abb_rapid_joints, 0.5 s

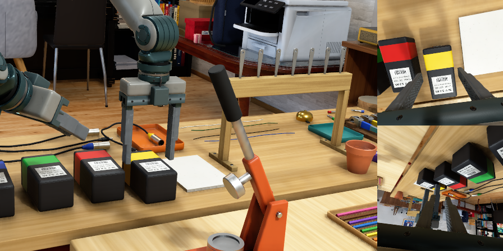R joints 72 0 -85 112 40 -56 42, 446 328 934, 20 81 -56, -97 24 0, 24. L joints -47 122 18 103 107 -54 -21, 529 507 839, -1 0 -100, 72 69 -1, 88. Torso joints 641. Camera 918 -596 1286, -25 92 -31, 95 29 8
T_ROB_R: MoveAbsJ [71.6,-0.4,-85.3,112.4,39.5,-55.8,42.4], vmax, fine, tool0;
T_ROB_R: g_MoveTo 24.0;
T_ROB_L: MoveAbsJ [-47.4,121.8,18.0,103.1,106.6,-54.1,-20.8], vmax, fine, tool0;
T_ROB_L: g_MoveTo 87.6;
Set_torso [640.5];

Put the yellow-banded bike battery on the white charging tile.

T_ROB_R: MoveAbsJ [71.6,-0.4,-85.3,112.4,39.5,-55.8,42.5], vmax, fine, tool0;
T_ROB_L: MoveAbsJ [-53.9,122.5,18.6,101.9,104.4,-48.7,-19.5], vmax, fine, tool0;
